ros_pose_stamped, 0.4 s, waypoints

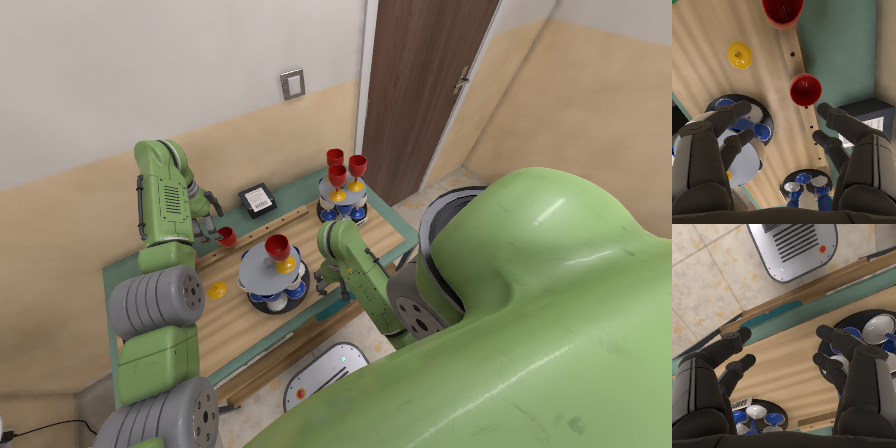R 282 -184 956, 0 1 -100, 38 93 1, 72, tips 18 -44 146, 18 44 147, -18 43 147, -18 -44 147. L 625 42 1040, 0 0 -100, 94 -33 0, 72, tips 19 44 146, 18 -44 146, -18 -44 146, -18 44 147. Base. Camera 89 -42 1607, 47 -33 -82, -57 -82 0
right_pose: {position: {x: 0.2816, y: -0.1843, z: 0.9556}, orientation: {x: -0.192, y: -0.981, z: -0.003, w: 0.001}}
right_gripper: {position: 0.0720}
right_thumb: {thumb_x: 0.0184, thumb_y: -0.0438, thumb_z: 0.1464}
right_index: {index_x: 0.0184, index_y: 0.0441, index_z: 0.1466}
right_middle: {middle_x: -0.0184, middle_y: 0.0433, middle_z: 0.1466}
right_ring: {ring_x: -0.0184, ring_y: -0.0439, ring_z: 0.1467}
left_pose: {position: {x: 0.6250, y: 0.0417, z: 1.0397}, orientation: {x: -0.816, y: -0.578, z: 0.000, w: 0.001}}
left_gripper: {position: 0.0724}
left_thumb: {thumb_x: 0.0188, thumb_y: 0.0440, thumb_z: 0.1461}
left_index: {index_x: 0.0184, index_y: -0.0443, index_z: 0.1463}
left_middle: {middle_x: -0.0184, middle_y: -0.0442, middle_z: 0.1463}
left_ring: {ring_x: -0.0184, ring_y: 0.0441, ring_z: 0.1467}
base: {forward: 0.0000, left: 0.0000, turn_left: 0.000}

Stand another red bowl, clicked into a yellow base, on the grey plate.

right_pose: {position: {x: 0.2841, y: -0.1844, z: 0.9548}, orientation: {x: -0.192, y: -0.981, z: -0.003, w: 0.002}}
right_gripper: {position: 0.0723}
right_thumb: {thumb_x: 0.0184, thumb_y: -0.0439, thumb_z: 0.1464}
right_index: {index_x: 0.0184, index_y: 0.0440, index_z: 0.1467}
right_middle: {middle_x: -0.0184, middle_y: 0.0437, middle_z: 0.1466}
right_ring: {ring_x: -0.0184, ring_y: -0.0442, ring_z: 0.1461}
left_pose: {position: {x: 0.6657, y: 0.0398, z: 0.9746}, orientation: {x: -0.829, y: -0.560, z: -0.001, w: 0.001}}
left_gripper: {position: 0.0721}
left_thumb: {thumb_x: 0.0188, thumb_y: 0.0445, thumb_z: 0.1460}
left_index: {index_x: 0.0184, index_y: -0.0444, index_z: 0.1465}
left_middle: {middle_x: -0.0184, middle_y: -0.0444, middle_z: 0.1463}
left_ring: {ring_x: -0.0184, ring_y: 0.0446, ring_z: 0.1462}
base: {forward: -0.0002, left: 0.0000, turn_left: 0.000}
